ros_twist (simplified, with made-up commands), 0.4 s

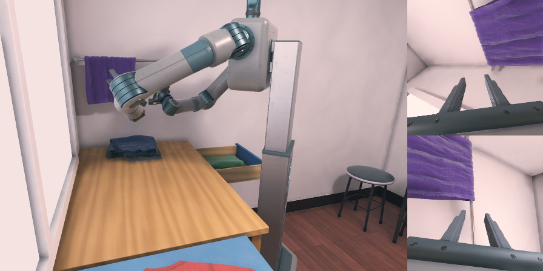R 614 -20 1224, 73 -39 56, -50 26 83, 49. L 694 200 1226, 76 -32 56, 51 -22 -83, 50. Base. Camera -243 1285 1335, 36 -89 -28, -92 -38 3

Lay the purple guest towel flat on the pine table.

right_twist: {linear: {x: 0.001, y: -0.002, z: -0.106}, angular: {x: 0.00, y: 0.00, z: 0.00}}
right_gripper: {position: 0.049}
left_twist: {linear: {x: -0.001, y: 0.001, z: -0.108}, angular: {x: 0.00, y: 0.00, z: 0.00}}
left_gripper: {position: 0.050}
cmd_vel: {linear: {x: 0.000, y: 0.000}, angular: {z: 0.000}}
